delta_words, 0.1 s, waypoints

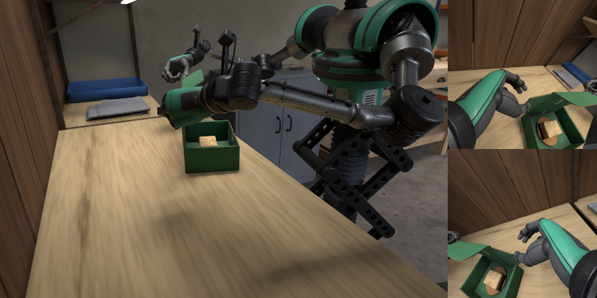R -166 187 1056, 14 49 -86, -99 1 -16, 28, tips 15 25 125, 24 68 125, 7 68 125, -10 40 66, -21 39 60. L -96 188 656, -14 50 85, 99 0 16, 28, tips 14 -25 124, 24 -68 125, 6 -69 125, -10 -40 66, -22 -39 60. Base. Camera 1241, 0 40 92, 100 1 0

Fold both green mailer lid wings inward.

R right 27 down 27 near 41 cw 2 close 1t500500500i500499500m500500500r500500499l501500500 L left 6 down 26 away 43 cw 2 open 1t500500500i500500500m500499500r500500499l500500500 B500500500
